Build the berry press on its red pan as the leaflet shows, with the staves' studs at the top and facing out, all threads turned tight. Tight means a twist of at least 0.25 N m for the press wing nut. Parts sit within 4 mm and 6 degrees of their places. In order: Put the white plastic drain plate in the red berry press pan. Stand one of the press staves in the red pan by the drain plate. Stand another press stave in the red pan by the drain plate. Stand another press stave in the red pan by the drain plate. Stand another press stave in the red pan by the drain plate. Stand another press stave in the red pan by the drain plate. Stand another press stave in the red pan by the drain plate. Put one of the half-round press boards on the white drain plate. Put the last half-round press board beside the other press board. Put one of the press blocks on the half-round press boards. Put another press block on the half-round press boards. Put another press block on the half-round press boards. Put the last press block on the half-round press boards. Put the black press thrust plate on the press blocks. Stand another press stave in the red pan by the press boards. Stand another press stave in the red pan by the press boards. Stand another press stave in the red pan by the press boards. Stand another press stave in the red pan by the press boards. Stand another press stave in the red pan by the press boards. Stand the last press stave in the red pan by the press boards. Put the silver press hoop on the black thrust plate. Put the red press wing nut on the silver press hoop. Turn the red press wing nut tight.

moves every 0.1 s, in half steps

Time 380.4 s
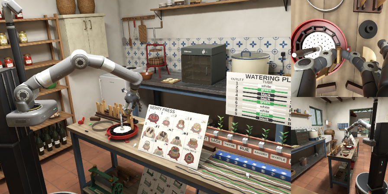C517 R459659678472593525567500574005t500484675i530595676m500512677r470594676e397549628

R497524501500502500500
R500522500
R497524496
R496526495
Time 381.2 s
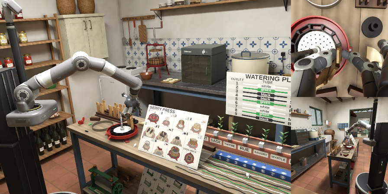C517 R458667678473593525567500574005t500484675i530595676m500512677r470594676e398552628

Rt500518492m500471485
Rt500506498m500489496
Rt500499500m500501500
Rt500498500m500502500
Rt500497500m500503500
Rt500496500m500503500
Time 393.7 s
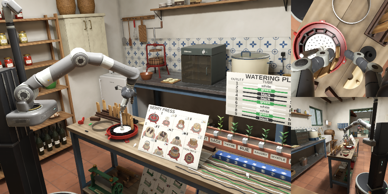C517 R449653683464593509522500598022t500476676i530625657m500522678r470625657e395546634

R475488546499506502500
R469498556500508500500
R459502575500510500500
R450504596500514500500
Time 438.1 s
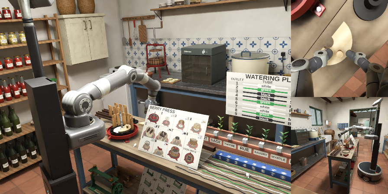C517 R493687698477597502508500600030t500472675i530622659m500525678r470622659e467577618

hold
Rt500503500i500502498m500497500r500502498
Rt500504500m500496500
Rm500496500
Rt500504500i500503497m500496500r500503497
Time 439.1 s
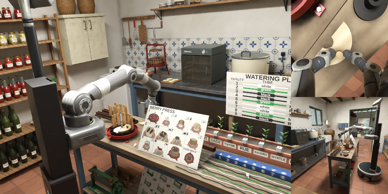C517 R493687698477597502508500600015t500480675i530621661m500518678r470621660e467576618

Rt500507497i500502498m500487494r500502498
R500500500t500516493i500499501m500472487r500499501
Rt500523488i500495504m500461479r500495504
Ri500493505m500463480r500493506
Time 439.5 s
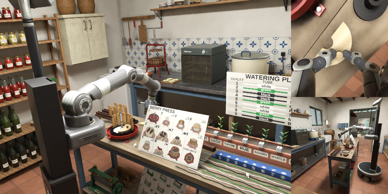C517 R493687698477597502508500600010t500482675i530617664m500516677r470617663e467576618

Rt500524489i500492506r500492506
R500494500t500523489i500492505r500493505
R500476500i500492505r500495503
R500452500
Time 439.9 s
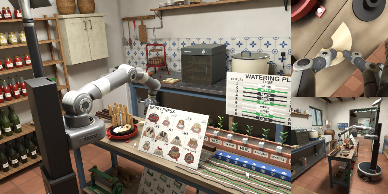C517 R493685698477597502508500600010t500482675i530608670m500516677r470607671e467575618

R494426496500496500500i500493504r500501499
R487408494500488500500
R472398486498472501500i500494503
R457398476498456501500
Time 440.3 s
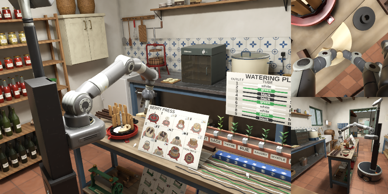C517 R488663696477597499492499600010t500482675i530600674m500516677r470603674e465560615

R437404468498442501500i500496502
R424412460498430501500
R414426456498420501500i500497501
R412436455498416501500
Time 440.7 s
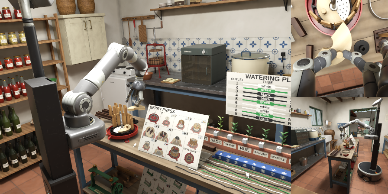C517 R471645687481598488441499581010t500482675i530596676m500516677r470603674e458542609

R411442453496416501500i500498501
R411446453496416499500
R412452455497418499500
R414460456498422501500
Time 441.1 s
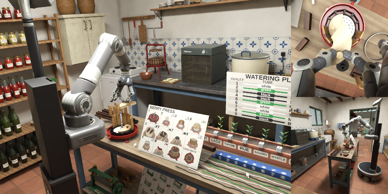C517 R452634677493598479405500530010t500482675i530595676m500516677r470603674e448527603

R419476457496424501500
R421496458498426501500
R432536465498438501500
R450570474498454501500
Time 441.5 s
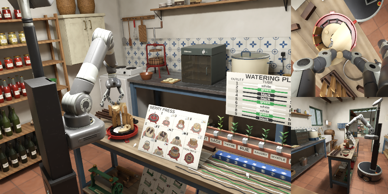C517 R437638668505597478402500480010t500482675i530595676m500516677r470603674e441520598

R473574488498476501500
R491554497500492500500
R497528497
hold
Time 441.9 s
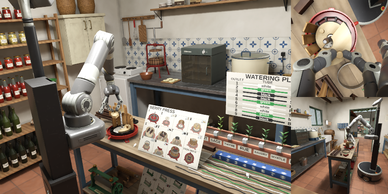C517 R434648667506597478404500473010t500482675i530595676m500516677r470603674e442523603

hold
hold
R502520499499500503500
R501544497497502503500
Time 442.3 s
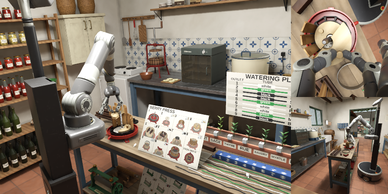C517 R434651667505597477404499473010t500482675i530595676m500516677r470603674e442524603

R502560499
R502566499
R501568497
R500566500
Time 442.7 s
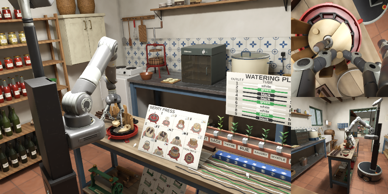C517 R435666667505597476404498474010t500482675i530595676m500516677r470603674e445532610

R498552501
R500536500
R503522497
R504516499
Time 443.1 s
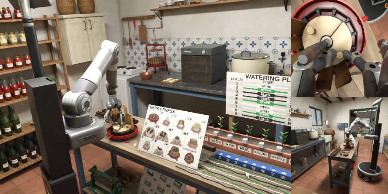C517 R435674667505597476403498474010t500482675i530595676m500516677r470603674e446538614

R502516499
R499516498
R500510500
hold
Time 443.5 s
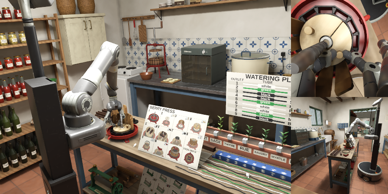C517 R435677667505597476404498474010t500482675i530595676m500516677r470603674e446539615

hold
hold
R498498492500482500500
R495498485500462500500
R495498478500448500500
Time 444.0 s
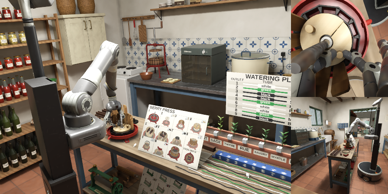C517 R435676665508597477408498460010t500482675i530595676m500516677r470603674e445538614

R496498476500440500500e500484487
R500500475500436500500e499482485
R505500475500436500500
R507498475500436500500
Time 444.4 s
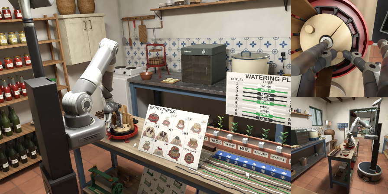C517 R435677661516597483433498426010t500482675i530595677m500516677r470603674e445534611

R507498477500436500500
R510500478500438500500
R513498481500440500500
R512498484500450500500
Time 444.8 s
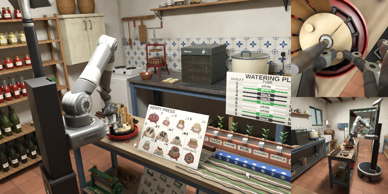C517 R437676656523597494482498402010t500482675i530595677m500516677r470603674e445529607

R511498488500464500500
R506500494499480498500
R502500499500496500500
R497500503500510500500
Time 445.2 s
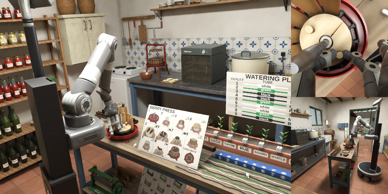C517 R438676654524597498499498400010t500482675i530595677m500516677r470603674e445528605

R495500504500518500500
R497500503500512500500
R498498501500504500500
hold
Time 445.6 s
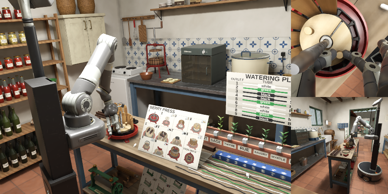C517 R438676655523597496491498400010t500482675i530595677m500516677r470603674e445528606

hold
R500500500t500518492m500472487r500504497
Rt500506498m500490497r500502499
Rt500499500m500501500r500501500
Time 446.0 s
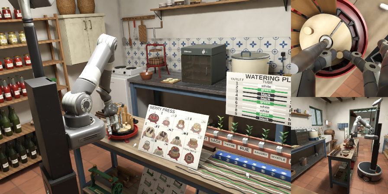C517 R438676655523597496491498400011t500482675i530595677m500516678r470601674e445528606

Rt500498500m500501500
Rt500497499m500502499
Rt500496499m500503499r500499500
Rt500486501i500514492m500513500r500511493
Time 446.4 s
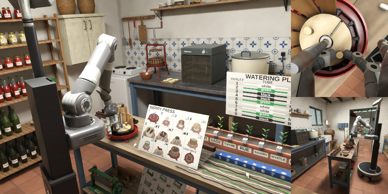C517 R438676655523597496491498400017t500479674i530595677m500519677r470602674e445528606

Rt500487501i500517491m500513500r500517488
Ri500517490m500510501r500517488
Ri500515490r500510492
Rr500509493
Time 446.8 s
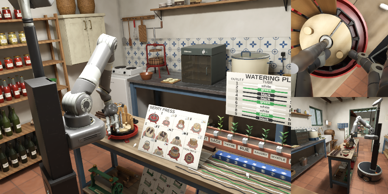C517 R438676655523597496491498400041t500467675i530614666m500532678r470618663e445528606

Ri500510492r500505496
R500496500r500504496
R500476500t500499500
R500452500
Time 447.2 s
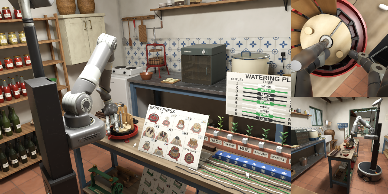C517 R438675655523597496491498400042t500466675i530623658m500532678r470623658e445527605

R502426499i500501499
R500408500
R500396500
R500390500
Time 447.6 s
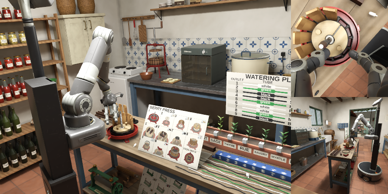C517 R438655655524597496491499400043t500465676i530624657m500532678r470624657e442516593

R502392499498502501500
R504400501498508501500
R512418505499528503500
R522440510499546504500
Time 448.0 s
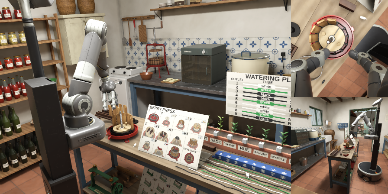C517 R438635655523597495485499401043t500465676i530625657m500532678r470624657e436507581

R530472514501558504500
R532500513502564506500
R532518513502570506500
R538524513504576505500
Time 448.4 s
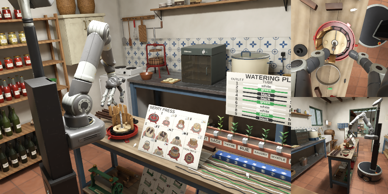C517 R445631658514598487437498422043t500465676i530625657m500532678r470624657e440510584

R540528512505578503500
R540528512505580503500
R537528511507582502500
R539528510509584501500
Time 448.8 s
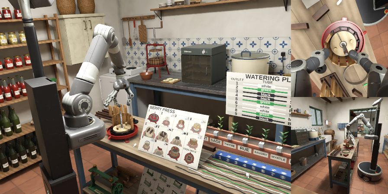C517 R454637661502599485403498475043t500465676i530625657m500532678r470624657e446515588

R537528509508582499500
R536526507508582499500
R535528503508582498500
R534528502508582498500
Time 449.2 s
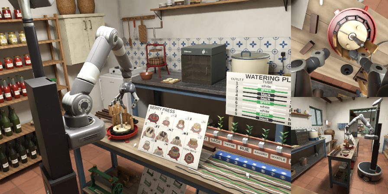C517 R461643662496599491405499531043t500465676i530625657m500532678r470624657e449517590

R532528500507582496500
R531528498506582494500
R530526496504582494500
R530526495504582494500
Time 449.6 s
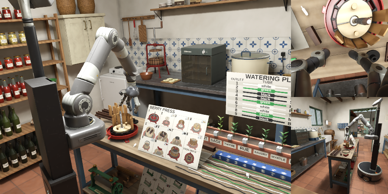C517 R468649663496600498443499582043t500465676i530625657m500532678r470624657e448518591

R527528491504582492500
R524528490502582493500
R524528490499582492500
R525528488499582492500
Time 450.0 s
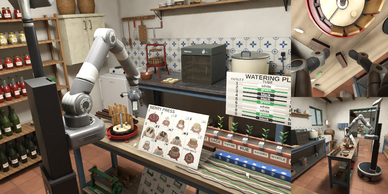C517 R475656661501600500512500599043t500465676i530625657m500532678r470624657e444519595

R525528486498582492500
R522528484498582492500
R522528482496582495500
R521528481496582495500
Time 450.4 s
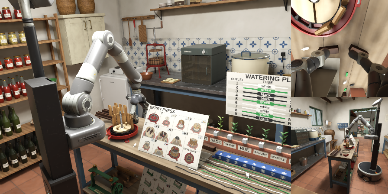C517 R480663657505600495570500572043t500465676i530625657m500532678r470624657e441523602

R523528480494582496500
R522528478492582496500
R522528478493584498500
R522528478493582498500
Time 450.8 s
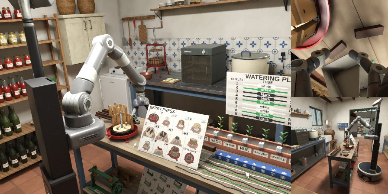C517 R485669652502599488599500514043t500465676i530625657m500532678r470624657e439529609

R523528480494580500500
R521526481494574502500
R518520484496558501500
R511512488498540501500
